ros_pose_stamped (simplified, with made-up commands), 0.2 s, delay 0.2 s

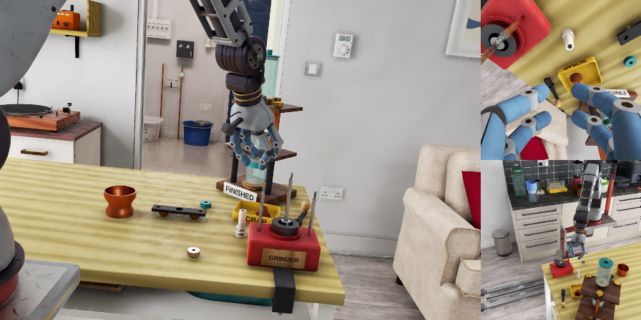R 732 -381 201, 34 -24 -91, 58 82 0, 24, tips 18 -20 146, 18 20 146, -18 20 146, -18 -20 146. Base. Camera -230 -342 454, 96 0 -26, 3 -100 10
pose: {position: {x: 0.7316, y: -0.3807, z: 0.2011}, orientation: {x: 0.296, y: 0.931, z: -0.065, w: 0.202}}
gripper: {position: 0.0242}
thumb: {thumb_x: 0.0182, thumb_y: -0.0203, thumb_z: 0.1460}
index: {index_x: 0.0184, index_y: 0.0200, index_z: 0.1458}
middle: {middle_x: -0.0184, middle_y: 0.0200, middle_z: 0.1456}
ring: {ring_x: -0.0184, ring_y: -0.0198, ring_z: 0.1456}
base: {forward: 0.0000, left: 0.0000, turn_left: 0.000}

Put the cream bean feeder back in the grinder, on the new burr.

pose: {position: {x: 0.7425, y: -0.3719, z: 0.1495}, orientation: {x: 0.306, y: 0.946, z: -0.032, w: 0.099}}
gripper: {position: 0.0260}
thumb: {thumb_x: 0.0182, thumb_y: -0.0208, thumb_z: 0.1469}
index: {index_x: 0.0184, index_y: 0.0212, index_z: 0.1465}
middle: {middle_x: -0.0184, middle_y: 0.0210, middle_z: 0.1463}
ring: {ring_x: -0.0184, ring_y: -0.0209, ring_z: 0.1463}
